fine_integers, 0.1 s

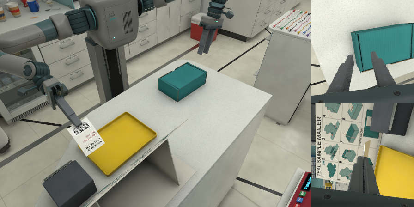R 641 -545 167, 91 7 -41, -41 -3 -91, 0. L 616 150 170, 1 -27 -96, 3 -96 27, 40. Base. Camera 1212 -675 718, -57 48 -67, 66 75 -2
64111,-54500,16664,-15612,14452,-9359,24,61552,15025,17047,28682,466,40,4011,0,0,0

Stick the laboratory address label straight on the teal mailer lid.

62966,-46257,17104,-15541,14481,-9468,34,61560,15021,17036,28675,466,55,4011,4,-3,-2
